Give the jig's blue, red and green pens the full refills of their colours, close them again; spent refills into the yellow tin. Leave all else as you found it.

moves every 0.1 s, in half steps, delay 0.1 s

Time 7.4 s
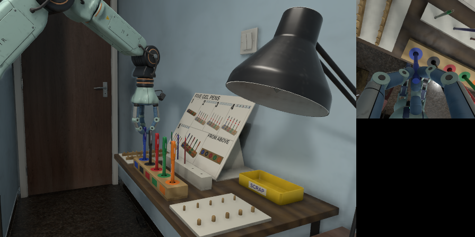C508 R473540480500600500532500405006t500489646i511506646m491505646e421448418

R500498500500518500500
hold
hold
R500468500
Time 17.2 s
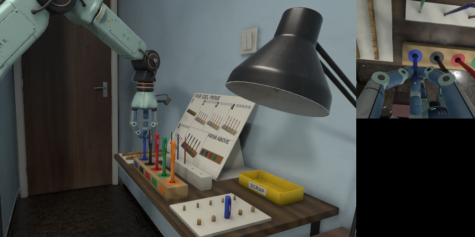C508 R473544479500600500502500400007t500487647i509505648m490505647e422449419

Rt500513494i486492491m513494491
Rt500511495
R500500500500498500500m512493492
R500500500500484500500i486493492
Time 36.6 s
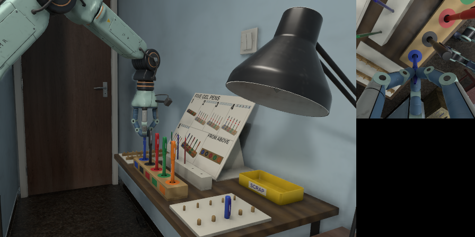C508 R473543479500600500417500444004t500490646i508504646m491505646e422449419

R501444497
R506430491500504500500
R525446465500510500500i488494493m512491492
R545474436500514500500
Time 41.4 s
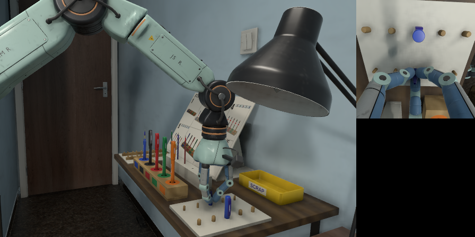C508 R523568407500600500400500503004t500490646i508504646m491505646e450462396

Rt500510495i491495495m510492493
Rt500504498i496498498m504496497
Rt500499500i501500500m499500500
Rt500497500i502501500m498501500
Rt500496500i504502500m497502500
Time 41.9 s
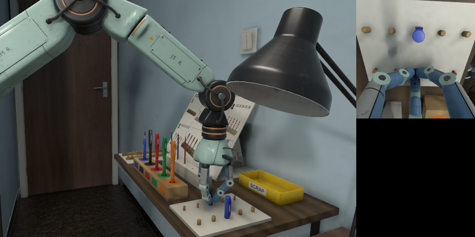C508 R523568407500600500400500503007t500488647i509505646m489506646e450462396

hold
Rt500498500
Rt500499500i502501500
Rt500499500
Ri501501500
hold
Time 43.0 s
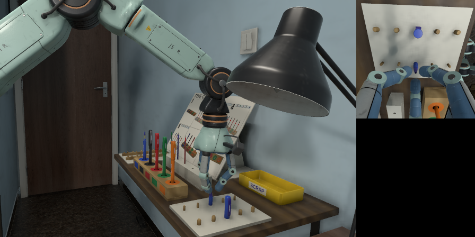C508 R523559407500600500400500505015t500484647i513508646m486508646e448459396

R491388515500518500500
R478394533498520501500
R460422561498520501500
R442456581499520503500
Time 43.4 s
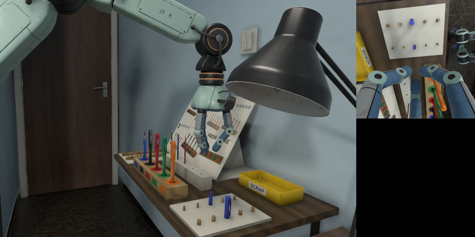C508 R520535412501600500402501519016t500484647i513508646m486508646e439451395

R434482594501520502500
R432496598500518500500
R432502598500516500500
R432504598501516502500
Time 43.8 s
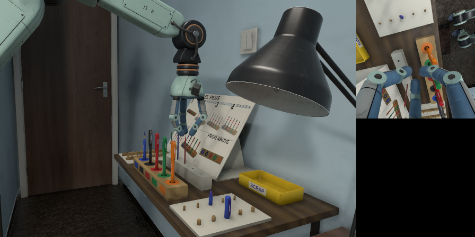C508 R505531433501600500405501533016t500484647i513508646m486508646e429445401

R432504598501516502500
R433504597501514502500
R430502596501516502500
R430502596501516502500
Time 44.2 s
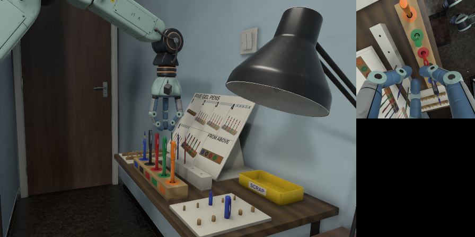C508 R491532455501600500410501544016t500484647i513508646m486508646e424444407

R432504595501516502500
R437504592501514502500
R450502571501512502500
R466502547501508502500
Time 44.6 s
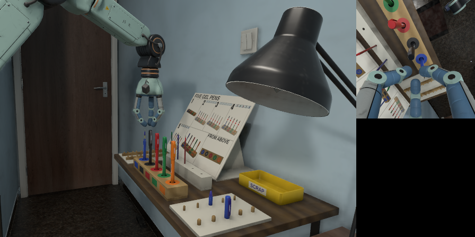C508 R475533476500600499416500555016t500484647i513508646m486508646e420446415

R483502525
hold
R500500500502500499500
hold
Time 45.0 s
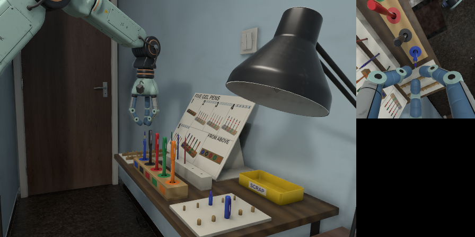C508 R473533480500600500417500556016t500484647i513508646m486508646e420447417

R500500500500500500500
hold
R500504500
R499526498
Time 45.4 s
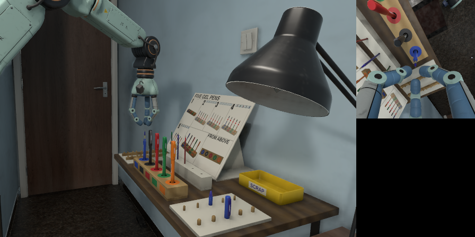C508 R473533480500600500417500556016t500484647i513508646m486508646e420446417

R502550499
R502556499
R500548500
R499528498
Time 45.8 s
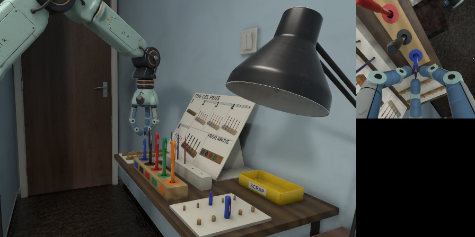C508 R473543479500600500417500556016t500484647i513508646m486508646e421448418

hold
R500500500
Rt500505500i496498500m504498500
hold
Rt500505500i496498500m504498500
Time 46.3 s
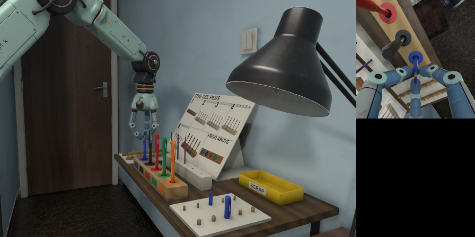C508 R473546479500600500417500556014t500485647i513508646m486508646e422449419

Rt500505500i496498500m504498500
Rt500505500i496498500m504498500
Rt500505500i496497500m504498500
Rt500501500i500499500m501499500
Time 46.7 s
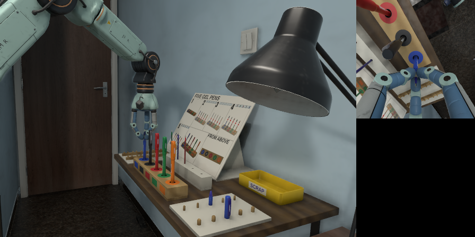C508 R473545479500600500417500556003t500492647i508505647m491505647e422449419

Rt500504498i496497497m505497497
Rt500507496i492495495m508495495
hold
Rt500506496
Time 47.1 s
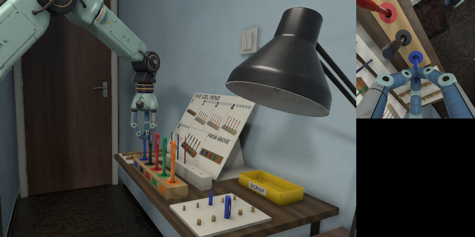C508 R473545480500600500417500556001t500493647i508504647m492505647e422449419

R500494500i493496496
R500466500
R500434500
R500404500
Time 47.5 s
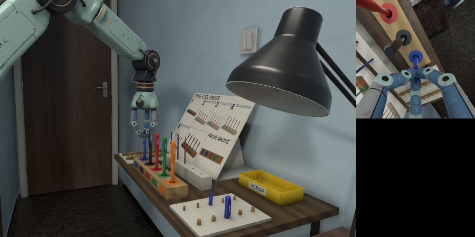C508 R473542480500600500417500556001t500493646i507504646m492505647e421448418

R503388501
R511382498499500498500
R524394490498500497500
R557428474493500493500
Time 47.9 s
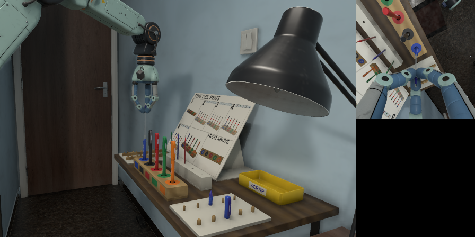C508 R474519479501600500417501556001t500493646i507504646m492505647e418444414

R589468458489498486500
R607496452489498483500
R610508449488498481500
R609512448487498480500
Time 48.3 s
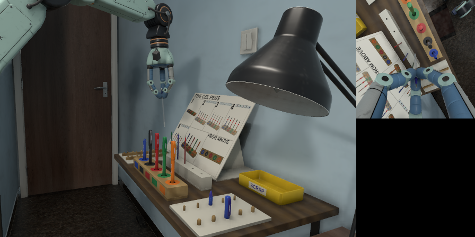C508 R491509471510599494417511555001t500493646i507504646m492505647e423447415

R610514449487498480500
R612516448487500480500
R611518447489500479500
R609526448489498479500
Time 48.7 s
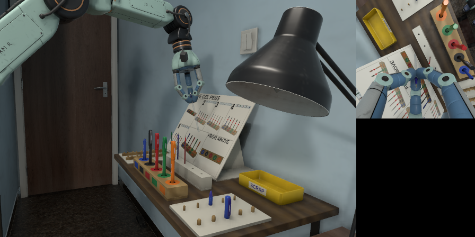C508 R515511459523596485420528553001t500493646i507504646m492505647e432454416

R606534450487498480500
R607544452487498480500
R602554452489498479500t500505498i492497496
R594564455489498479500
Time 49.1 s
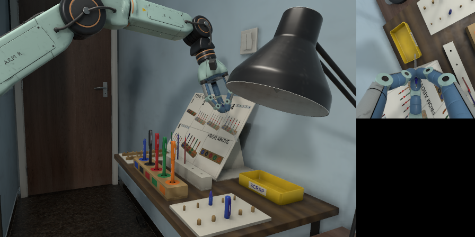C508 R539518447536590477424543549001t500493646i507504646m492505647e443463416

R591572457486498478500
R588576459487498480500
R583574462488498481500
R565560471490498485500
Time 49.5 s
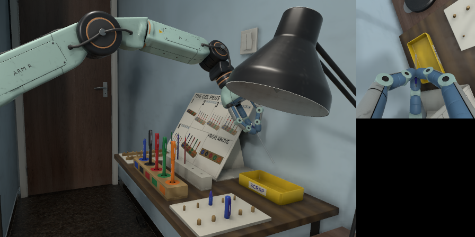C508 R560532437549582469431558543001t500493647i507504646m492505647e452475416

R544542479494498487500
R521522489
R508508497
hold
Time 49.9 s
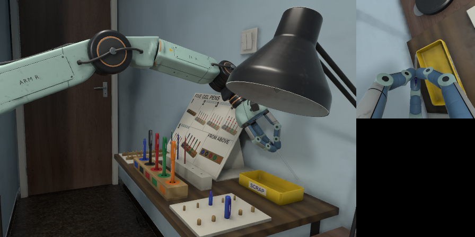C508 R570541432556576466435565540001t500493647i507504646m492505647e457484416

hold
R496524500
R494544502
R497548502
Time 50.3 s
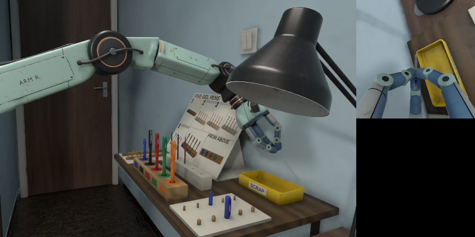C508 R570543432556576466436566540001t500493647i507504646m492505647e458484416

R498540501
R497532499
R498524501t500504498i495497497m506497497
R500512500t500501499i498499499m502499499
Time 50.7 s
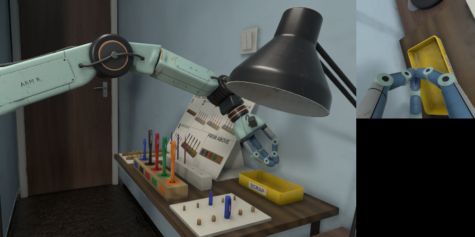C508 R569552432556576466436566539001t500493647i507504646m492505647e458486417

R500504500t500499500i501501500m499501500
Rt500497500i503502500m497502500
Rt500495500i504503500m496502500
Rt500488500i510505500m490505500
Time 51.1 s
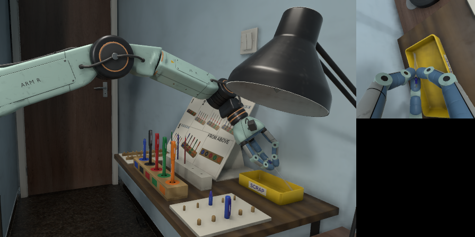C508 R569554432556576466436566539004t500491647i509505647m490506647e458487417

Rt500490500i508504500m493504500
Rt500494500m496503500
Rm499501500
hold
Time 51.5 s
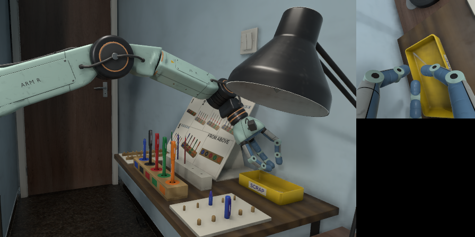C508 R569554432556576466436566539023t500480647i517510646m483510647e458487417

hold
hold
R482472509t500502499i498499499m502499499
R462442519501500502500t500506498i494497497m507496497
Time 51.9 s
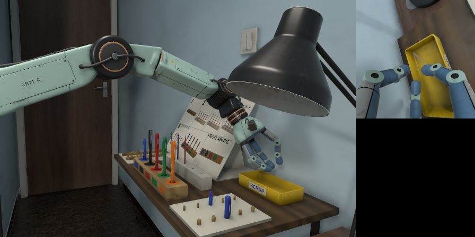C508 R568552433556576466436566539023t500480647i517510646m483510647e457484417

R440422521505502508500t500501500i499499500m502499500
R422420519510502515500t500503499i496498499m504498498
R406428519514502522500t500500501i500500502m500500501
R399436524515502528500t500501500i499499500m502499500
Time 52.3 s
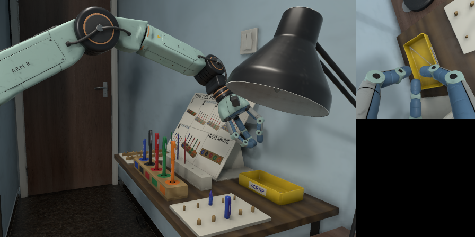C508 R554537437550581470432559543016t500484646i514508645m487508645e450471416

R397450539518502532500t500500501i500500501m499500502
R399464557520504532500t500502499i497498499m502499499
R407482573518504532500t500499500i500501500m499500500
R413496583518502532500t500500501i501501501
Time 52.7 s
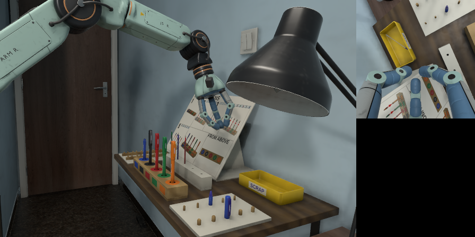C508 R531528448532593481422537551013t500485646i513507646m488507646e439459414

R417506590518502532500t500499501m498501501
R420508591518502529500m499501501
R423510589517502527500
R431514579513502525500
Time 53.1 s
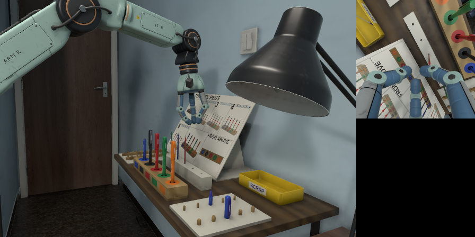C508 R513529468511599493418513555016t500484647i514508647m486508646e437460419

R453526556511502517500
R474534533506502510500
R490524514
R498508504502500503500
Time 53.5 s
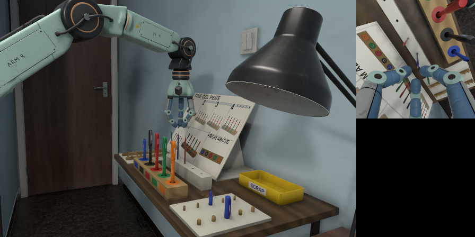C508 R504534478501600499418501557016t500484647i514508647m486508647e437463423

hold
R502500499
R500504500
R498520501
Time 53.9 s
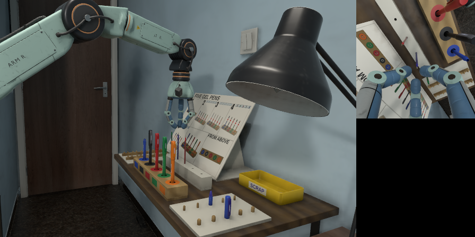C508 R504535478500600500418500557016t500484647i514508647m486508647e438464424

R496536500
R496546500
R497544502
R498538501
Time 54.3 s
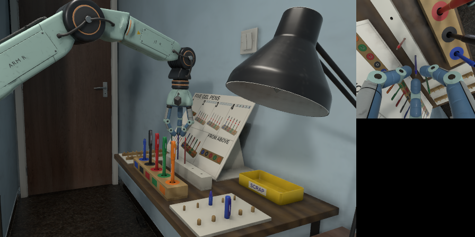C508 R503543479499600500418500557016t500484647i514508647m486508647e438464424

R499532498
R499518498
R500506500
hold
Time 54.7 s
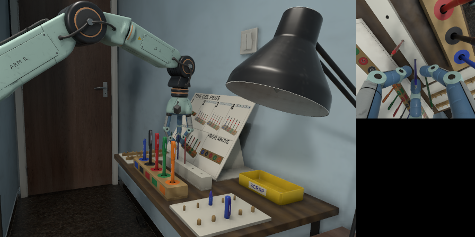C508 R503548479500600500418500557016t500484647i514508647m486508647e439466425

Rt500505500i495497500m504497500
hold
Rt500505500i495497500m505497500
Rt500505500i495497500m505497500
Rt500505500i495497500m505498500
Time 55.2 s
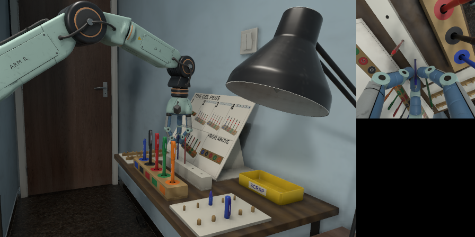C508 R503548479500600500418500557006t500489647i509506647m490505647e439466425

Rt500505500i495497500m505497500
Rt500502498i496497497m504498497
Rt500505496i492495494m508495494
Rt500506496i491495494m509495494
Ri492496495m508496496
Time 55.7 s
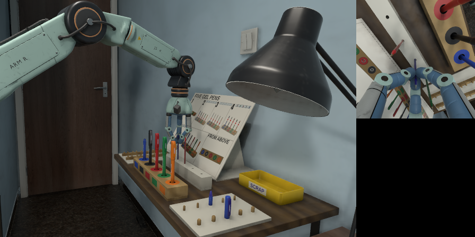C508 R503548479500600500418500557001t500491647i507504647m492504647e439465425

hold
hold
R500472500m508496495
R500440500
